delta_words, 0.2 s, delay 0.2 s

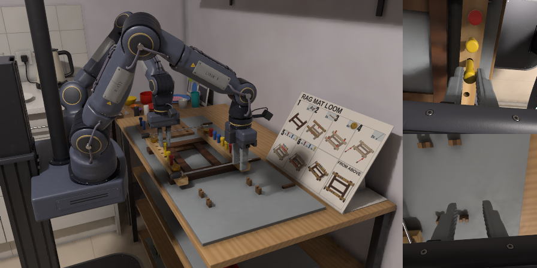R 109 492 964, 0 100 0, 41 0 -91, 35. L -144 531 1213, 0 100 0, -92 0 -40, 17. Base. Camera 645, -1 38 93, 100 1 0

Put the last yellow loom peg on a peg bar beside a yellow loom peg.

R right 0 L down 21 tipaway 0 close 4 B500500500
